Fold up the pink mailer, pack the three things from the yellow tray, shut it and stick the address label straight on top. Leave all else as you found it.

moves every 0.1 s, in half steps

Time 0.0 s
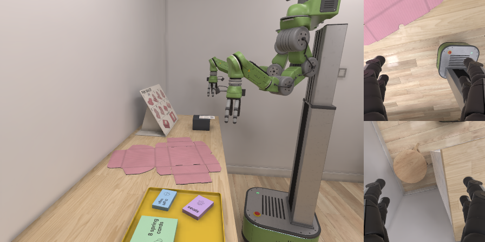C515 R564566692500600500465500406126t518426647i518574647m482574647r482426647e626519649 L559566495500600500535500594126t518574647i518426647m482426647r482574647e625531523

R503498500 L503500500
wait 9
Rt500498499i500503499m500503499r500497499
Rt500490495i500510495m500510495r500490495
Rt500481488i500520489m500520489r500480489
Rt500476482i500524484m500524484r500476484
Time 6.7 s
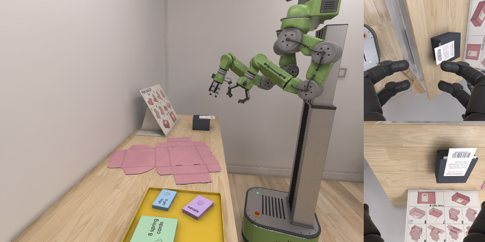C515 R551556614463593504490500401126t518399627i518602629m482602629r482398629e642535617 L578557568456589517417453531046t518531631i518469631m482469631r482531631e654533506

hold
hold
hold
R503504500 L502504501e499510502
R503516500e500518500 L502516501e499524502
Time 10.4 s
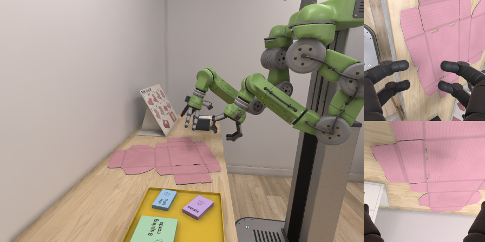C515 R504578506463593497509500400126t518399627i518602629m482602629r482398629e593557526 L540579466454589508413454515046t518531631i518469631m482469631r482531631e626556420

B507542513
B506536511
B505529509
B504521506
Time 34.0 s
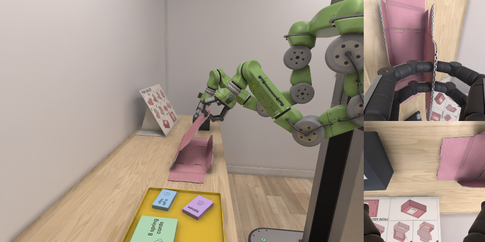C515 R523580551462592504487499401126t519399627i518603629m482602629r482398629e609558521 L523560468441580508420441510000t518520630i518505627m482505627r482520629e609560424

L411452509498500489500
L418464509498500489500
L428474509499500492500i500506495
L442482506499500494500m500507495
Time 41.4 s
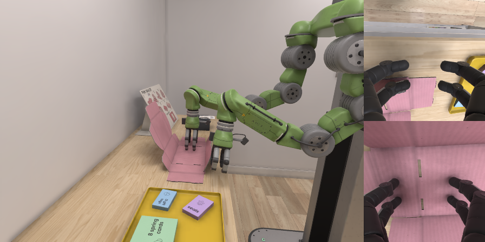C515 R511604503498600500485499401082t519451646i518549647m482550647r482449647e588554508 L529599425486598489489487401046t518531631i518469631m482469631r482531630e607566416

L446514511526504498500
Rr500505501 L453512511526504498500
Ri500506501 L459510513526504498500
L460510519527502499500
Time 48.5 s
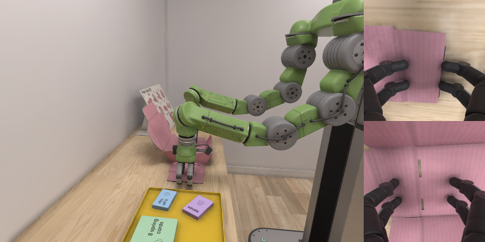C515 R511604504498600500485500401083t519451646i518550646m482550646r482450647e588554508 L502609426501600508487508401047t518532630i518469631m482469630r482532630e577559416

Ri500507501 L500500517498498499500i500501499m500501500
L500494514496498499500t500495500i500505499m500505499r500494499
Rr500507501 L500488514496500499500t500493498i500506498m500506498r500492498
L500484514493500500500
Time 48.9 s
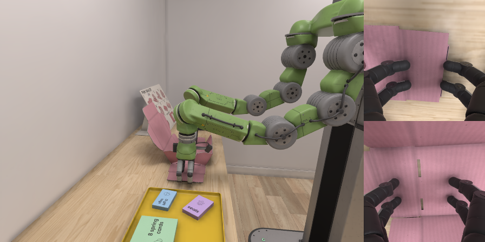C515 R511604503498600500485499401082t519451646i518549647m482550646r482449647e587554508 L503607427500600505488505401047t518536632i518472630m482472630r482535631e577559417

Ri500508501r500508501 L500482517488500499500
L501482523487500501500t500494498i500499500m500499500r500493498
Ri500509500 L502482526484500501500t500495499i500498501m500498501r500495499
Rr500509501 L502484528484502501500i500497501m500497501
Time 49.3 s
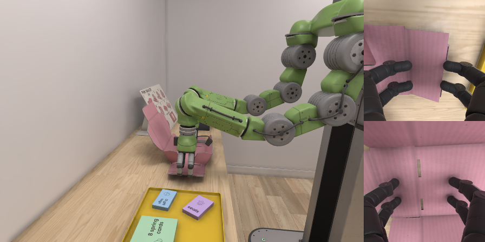C515 R511604503498600499485499401082t519451646i518549647m482550646r482449646e587554508 L503602429498600494488494401046t518536632i518474629m482473629r482535631e577557420

Ri500509500 L503488531486502500500t500495499m500497501r500495500
L503488534484500499500
Ri500509501 L503492538483500500500
R504536501t500499500r500509502 L504496537486500500500t500493498r500493499
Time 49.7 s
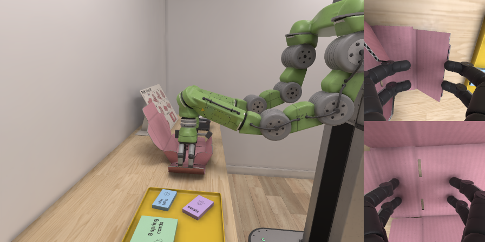C515 R511604504498600500485499401083t519451646i518550646m482550646r482449646e587554508 L503598432497599483488483402049t518537633i518472630m482471630r482537631e577554425

L502502521500500497500m500501500r500492499
L498508499512502496500
Rt499499500 L497508483521502495500
L494506477525500496500i500501500
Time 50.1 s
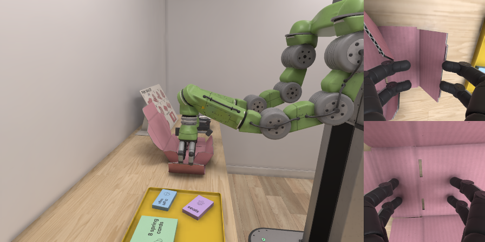C515 R511604504498600499485499401085t519450646i518551647m482550646r482451646e588554508 L503596434497599486487486402045t518533631i518472630m482472630r482533630e576554424

L493508468528500495500
L493512461528500495500r500498501
Rt501500500r500507502 L492526463526500498500t500498499
L493540468520500502500t500501500i500497501m500497501r500502501
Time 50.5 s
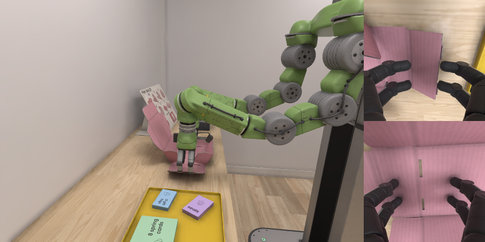C515 R511604504498600499485499401085t518450646i518551647m482550646r482451646e588554508 L503599427500600507487506401041t518530631i518473630m482472630r482529630e576556417

Ri500507500 L494546481512500504500t500501500
L496542492506500502500r500501500
L496526499m500499500
Ri500507501r500507502 Li500499500
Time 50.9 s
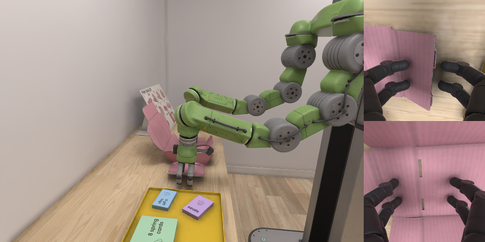C515 R511604504498600500485500401085t519450646i518551646m482550646r482450646e588554508 L502607424498599513487513402045t518531631i518470631m482469631r482531631e578560414

hold
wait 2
Ri500507501
L496504499
hold
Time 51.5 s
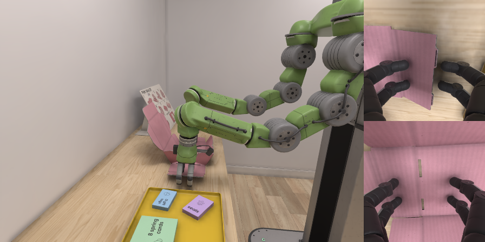C515 R511604504498600500485499401084t519450646i518550646m482550646r482450646e588554508 L502607424498599513487513402046t518531631i518469631m482469631r482531631e578560414

L496504502
L496504502
hold
L498504503
L500502522497500500500
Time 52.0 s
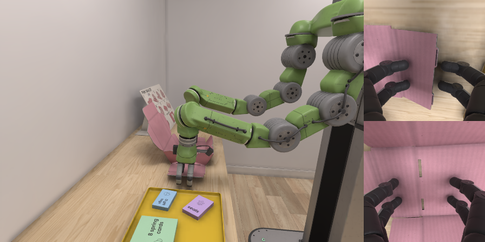C515 R511604504498600500485499401084t519450646i518550646m482550646r482450646e588554508 L502607424498599513487513402046t518531631i518469631m482469631r482531631e578560414

L500500542494500501500
Ri500507501 L502496546487500501500
L501492540483500503500
L502486543488500504500
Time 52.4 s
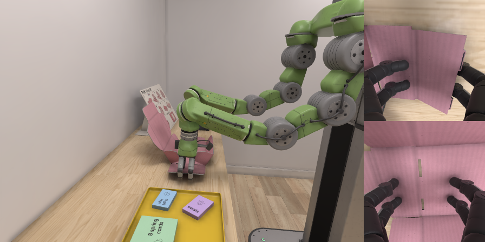C515 R511604504498600500485499401084t519450646i518550646m482550646r482450646e588554508 L503606433496600505487504401046t518531631i518469631m482469631r482531631e579560419

L503480548492500504500
L502476550497500505500
L503472548499500504500
L504468544508500503500
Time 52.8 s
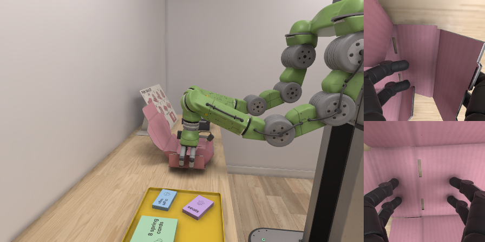C515 R511604504498600500485499401084t519450646i518550646m482550646r482450647e587554508 L504600442492600501487500401048t518533631i518469631m482469631r482534631e580559424

L503470538516502501500t500497500r500496499
L503474534519502501500
L503480531522502500500t500495500r500495499
L503484531523502499500t500494499
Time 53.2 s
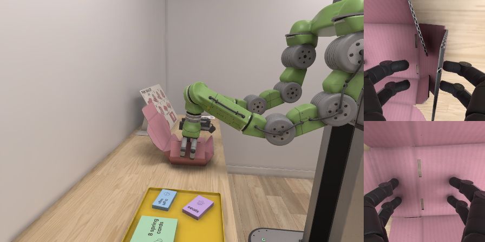C515 R511604503498600500485499401084t519450646i518550647m482550646r482449647e587554508 L505593449490599513486512402047t518533631i518469631m482469631r482532630e580559423

L501482530523504499500t500495499r500496500
Rr500508502 L499484529523504499500
L501484527523502499500
L501482527520502499500r500501500
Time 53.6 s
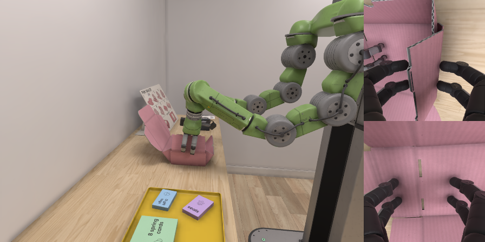C515 R511604504498600500485499401084t519450646i518550646m482550646r482450647e588554508 L506589455491596528484526405044t518530631i518469631m482469631r482529630e580559422

L501484530520502499500t500499500r500502501
L502488533518502498500
L501492527516502499500r500502500
L497486498513502502500t500499500r500501500
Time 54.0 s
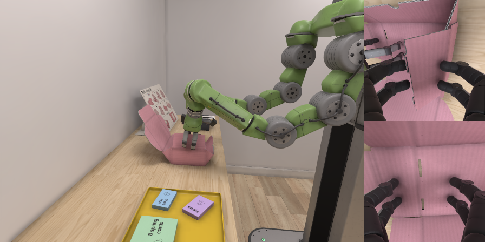C515 R511604504498600500485499401084t519450646i518550646m482550646r482450647e588554508 L507585462491591541483539410045t518530631i518469631m482469631r482530631e580560422

L492478463510502502500
L482480434505500503500t501500500
L480484423498500506500
L507480441487498508500t500501500
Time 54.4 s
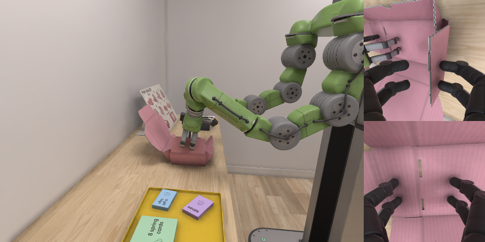C515 R511604504498600500485499401084t519450646i518550646m482550646r482450647e588554508 L505580452489588546481544412044t519530631i518469631m482469631r482531631e580559416

L537474472474494509500
Rr500508501 L556480507465492508500
Ri500507501 L564492537467492506500
R504536501 L563510563471494504500
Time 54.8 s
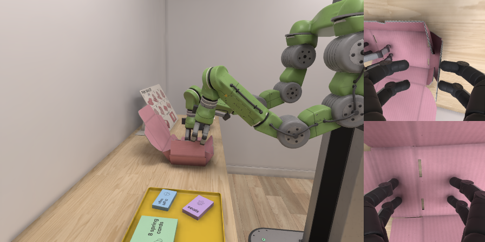C515 R511604504498600500485499401084t519450646i518550646m482550646r482450646e587554508 L516575449480595525483522404045t519531631i518469631m482469631r482531631e590559420

L558524577475494504500
L551526577479496502500
Rr500507502 L545524568482496502500
L536522554486496502500
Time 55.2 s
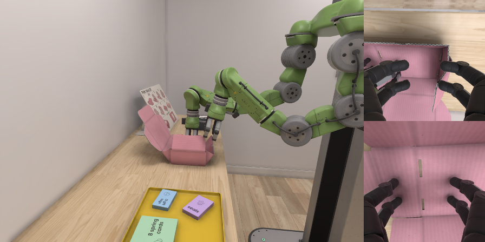C515 R511604504498600499485499401085t519450646i518551647m482550646r482450646e587554508 L528580464476597508486505401045t519531631i518469631m482469631r482532631e598561427

L526518543490498500500
Ri500506501 L511510522
L500504507
hold
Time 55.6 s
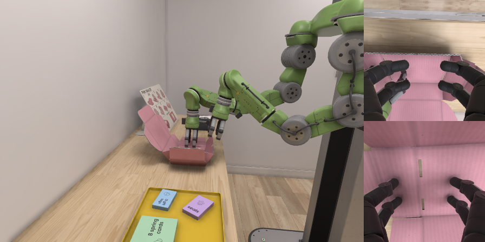C515 R511604504498600499485499401085t519450646i518551647m482550646r482450646e587554508 L533582470476597503487500401045t519531631i518469631m482469631r482531631e600561429

L496502499500500500500
Ri500506501r500507502
L496506499t500502501i500498501m500498501r500502501
Ri500505501 L498522499500500497500t500505506i500492509m500492509r500507509
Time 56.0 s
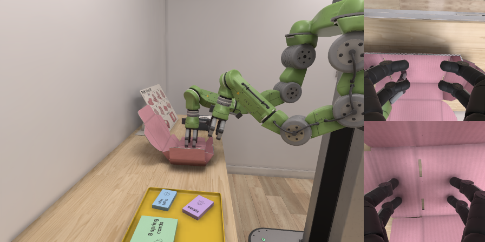C515 R511604504498600499485499401084t519450646i518550647m482550646r482450646e587554508 L533582470476597503487500401046t519531631i518469631m482469631r482531631e600561429

L503536500499500494500t500511513i500491514m500491514r500509514
Rr500506502 L504546498500500493500t500514514i500485513m500486513r500514513
L500548497500500493500t500512509i500488508m500488508r500512508
L490546500500500490500m500492503r500508503
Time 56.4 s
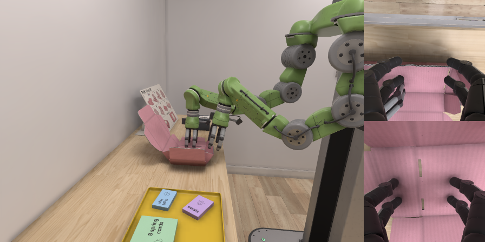C515 R511604504498600500485499401084t519450646i518550647m482550646r482450646e587554508 L534591470480598503487500401076t519546646i518453646m482453646r482547646e601565428

L482542502499500487500i500497501
L473536503499500484500
L468528504497500483500t500502500
L465524505497500483500
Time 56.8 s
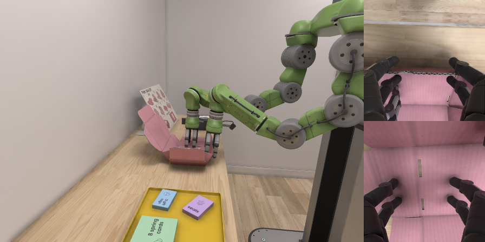C515 R511604504498600500485499401084t519450646i518550647m482550646r482450647e587554508 L531598470489599502488500401082t519548646i518450647m482450646r482550647e595564431

L465524505497500483500
L473532503499500484500
L482540502499500487500
L490540500
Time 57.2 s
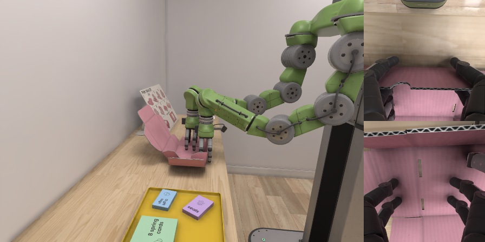C515 R511604504498600500485499401084t519450646i518550647m482550646r482450647e588554508 L525604471502600500488500401084t519550647i518450647m482450646r482550646e587562434

L496540499
L498542496m500500501
R504538498 Lr500497502
R504540498 L496540495499500492500m500499502r500496502
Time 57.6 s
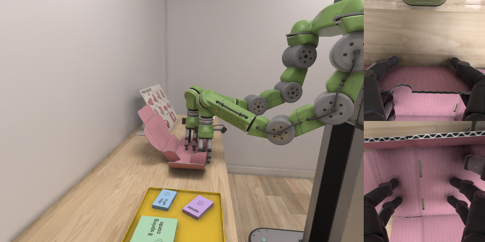C515 R511604504497600500485499401084t519450646i518550647m482550646r482450647e587554508 L525605471500600500488500401084t519550647i518450647m482451645r482553645e587562434

R504542498 Lt499500500r500496503
Lm500498503r500495503
R503540500t500503500i500500501m500497500r500505500
R503526500t500509497i500493498m500491496r500508497 Li500501499r500494503
